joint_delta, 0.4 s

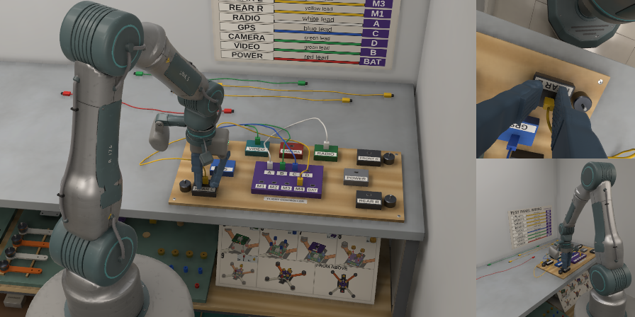R joints 46 11 132 4 38 -29, 296 -257 821, 2 4 -100, 34 94 5, 19. Torso joints 26. Base. Camera -950 -66 1964, 74 -17 -65, -24 -97 -3

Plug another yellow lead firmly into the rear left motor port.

R498496498497508505507
